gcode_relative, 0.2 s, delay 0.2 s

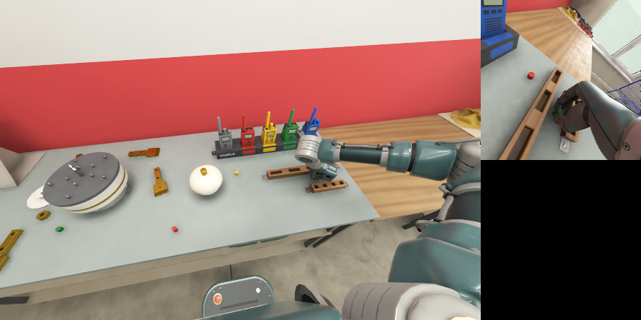R 446 -383 823, 1 -1 -100, 0 -100 1, 5, tips 15 35 124, 24 56 125, 6 55 125, -10 40 65, -21 40 58. Base. Head -9 50. Camera 129 -17 1375, 63 -10 -77, -16 -99 0

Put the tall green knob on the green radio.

G91 G1 X1.0 Y0.0 Z5.7 A0.0 B0.0 C0.2 S0.0
M100 (middle) 0.4 -1.2 -0.4
M100 (ring) 0.0 0.0 -1.1
M100 (little) 0.8 1.1 -0.9
